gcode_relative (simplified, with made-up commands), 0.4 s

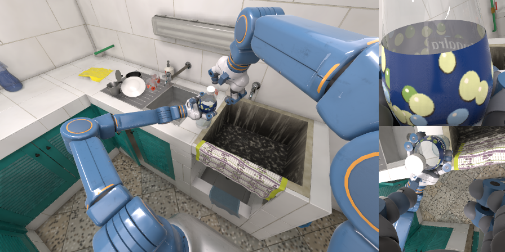R 483 169 1298, 32 30 -90, -23 -89 -39, 54, tips 0 -39 113, 15 38 114, -15 38 114. L 573 246 1128, 73 -69 4, -64 -70 -33, 63, tips 0 43 115, 14 -43 117, -16 -42 117. Camera 49 42 1579, 59 35 -73, 52 -86 0

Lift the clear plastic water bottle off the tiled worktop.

T1 G91 G1 X1.9 Y8.3 Z-5.2 A-1.2 B1.9 C-4.9 S57.8
T1 M100 (thumb) 0.0 -3.8 -1.0
T1 M100 (index) 0.0 3.2 -0.8
T1 M100 (middle) 0.0 3.2 -0.8
T2 G91 G1 X-25.0 Y-25.6 Z6.4 A3.4 B-2.5 C-4.2 S48.6
